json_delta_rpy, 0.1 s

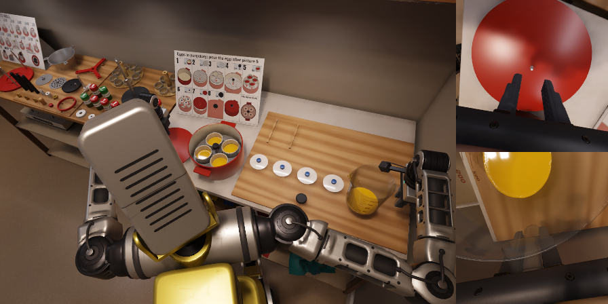R 142 -613 140, -1 -2 -100, 90 -45 0, 22. L 612 154 89, 0 0 -100, 90 -43 0, 30. Base. Camera -163 -129 964, 59 2 -81, -12 -99 -12

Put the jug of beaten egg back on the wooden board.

{"right": {"position": {"x": -4.3, "y": -1.3, "z": -15.1}, "rotation": {"roll": 0.3, "pitch": 0.2, "yaw": -0.6}, "grip": 0.00}}
